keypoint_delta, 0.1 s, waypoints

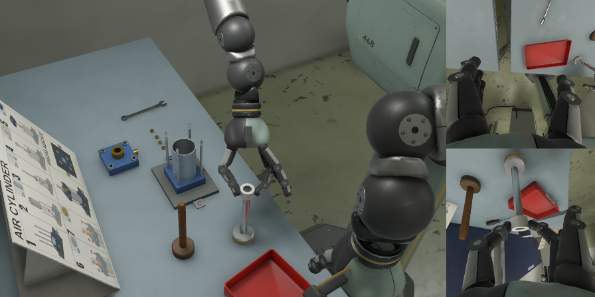R 80 828 686, 5 76 -64, 100 -5 2, 24, tips 0 -23 144, 23 84 143, 0 19 146, -23 78 145. L 194 656 336, 0 100 0, -47 0 88, 126, tips 0 76 145, 23 -74 147, 0 -74 147, -23 -74 147. Base. Camera 996, 3 72 69, 100 -4 0

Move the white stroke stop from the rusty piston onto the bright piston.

R501526500512499501485500499t500509497i500505497m500487495r500500500 L500500500499501500499500500 B500500500
